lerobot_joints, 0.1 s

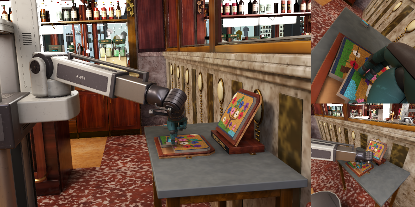R joints 38 77 112 43 -98 -114, 523 -209 52, 2 18 -98, 27 95 18, 43, tips 14 16 122, 23 75 123, 6 75 123, -8 29 64, -17 31 57. Torso joints 597. Base. Camera 252 -1477 410, 16 97 -16, 99 -17 -4
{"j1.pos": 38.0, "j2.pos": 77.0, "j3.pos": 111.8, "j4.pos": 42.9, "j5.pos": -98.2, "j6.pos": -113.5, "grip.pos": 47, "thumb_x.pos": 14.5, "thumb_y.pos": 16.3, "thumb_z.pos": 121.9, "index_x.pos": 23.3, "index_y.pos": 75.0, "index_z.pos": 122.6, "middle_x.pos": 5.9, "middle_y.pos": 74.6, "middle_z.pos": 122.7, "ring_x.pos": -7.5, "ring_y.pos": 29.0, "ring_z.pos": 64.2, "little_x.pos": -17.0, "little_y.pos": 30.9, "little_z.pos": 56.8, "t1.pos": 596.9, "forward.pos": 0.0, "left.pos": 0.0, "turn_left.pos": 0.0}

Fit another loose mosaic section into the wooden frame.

{"j1.pos": 38.6, "j2.pos": 77.0, "j3.pos": 121.5, "j4.pos": 40.0, "j5.pos": -104.5, "j6.pos": -121.4, "grip.pos": 31, "thumb_x.pos": 15.4, "thumb_y.pos": 34.3, "thumb_z.pos": 117.9, "index_x.pos": 22.5, "index_y.pos": 67.0, "index_z.pos": 121.6, "middle_x.pos": 6.3, "middle_y.pos": 64.7, "middle_z.pos": 119.5, "ring_x.pos": -7.8, "ring_y.pos": 29.3, "ring_z.pos": 63.0, "little_x.pos": -16.5, "little_y.pos": 30.9, "little_z.pos": 57.4, "t1.pos": 596.9, "forward.pos": 0.0, "left.pos": -0.1, "turn_left.pos": 0.0}
